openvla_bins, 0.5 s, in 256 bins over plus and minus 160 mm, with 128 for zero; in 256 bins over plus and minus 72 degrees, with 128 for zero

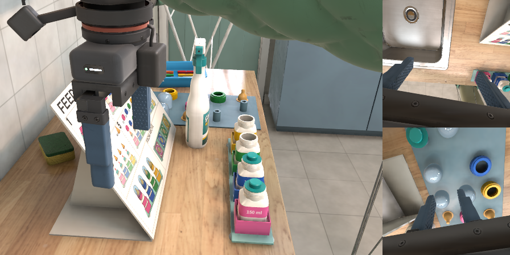R -137 -152 1102, -2 88 47, 8 -47 88, 39. L -74 18 430, -2 88 48, 20 -46 86, 110. Base. Camera 1430, 2 -88 -48

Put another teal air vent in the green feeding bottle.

53 147 121 128 128 128 91 128 128 128 128 128 128 255 128 128 128
